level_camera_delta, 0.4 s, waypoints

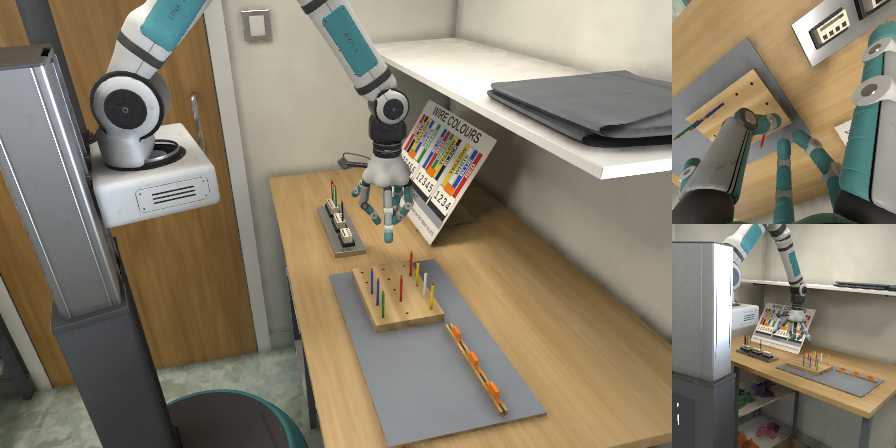R 91 487 920, -1 100 0, 96 1 26, 22, tips 0 -19 147, 113 -36 129, 11 15 147, -11 15 146, -112 -37 129. Base. Camera 630, -2 48 88, 100 4 0

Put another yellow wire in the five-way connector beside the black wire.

R558521398499507499499t500501499i499500501m500500500r500500500l500500500
